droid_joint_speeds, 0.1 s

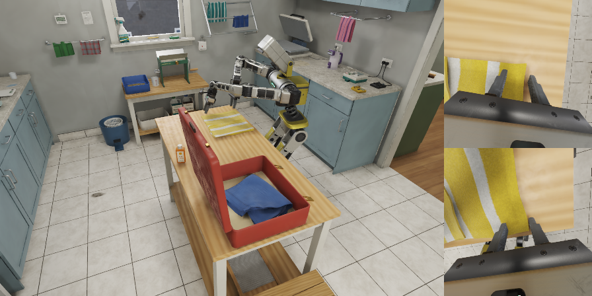R joints 106 46 -108 124 88 -72 -115, 383 -135 905, 16 9 -98, 23 -97 -5, 45. L joints 93 -19 -104 32 84 -74 -124, 603 -84 905, 37 7 -93, 7 -100 -5, 45. Torso joints 357. Base. Camera 750 1787 1818, -12 -82 -56, -99 15 -1

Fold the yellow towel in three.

[-0.17, -0.02, -0.24, 0.00, -0.32, 0.23, 0.08, 0.59, -0.19, -0.04, -0.09, -0.06, -0.08, 0.15, 0.04, 0.59, -0.008, 0.000, 0.000, 0.00]
